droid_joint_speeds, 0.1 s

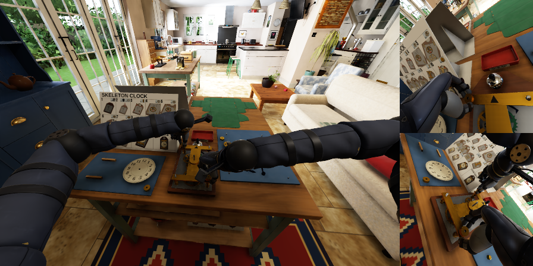R joints 105 31 -106 126 60 -59 70, 436 -7 85, 0 0 -100, 81 58 -1, 29, tips 15 25 124, 24 69 125, 6 69 126, -10 40 66, -21 40 59. L joints 88 28 -87 95 51 -93 91, 612 114 85, 1 0 -100, -90 -43 0, 16, tips 13 -31 124, 24 -62 125, 6 -61 125, -10 -42 56, -22 -42 51. Torso joints 575. Base. Camera 136 4 509, 80 5 -60, 6 -100 0

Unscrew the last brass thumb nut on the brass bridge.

[0.01, -0.72, 0.14, -0.14, 0.21, -1.56, 2.08, 0.70, 0.000, 0.000, 0.000, 0.000, 0.000, 0.000, 0.000, 0.000, 0.000, 0.000, 0.000, 0.000, 0.000, 0.000, 0.000, 0.33, -0.69, -0.40, -0.95, 0.68, -0.87, 1.68, 0.99, 0.000, 0.000, 0.000, 0.000, 0.000, 0.000, 0.000, 0.000, 0.000, 0.000, 0.000, 0.000, 0.000, 0.000, 0.000, -0.015, 0.000, 0.000, 0.00]
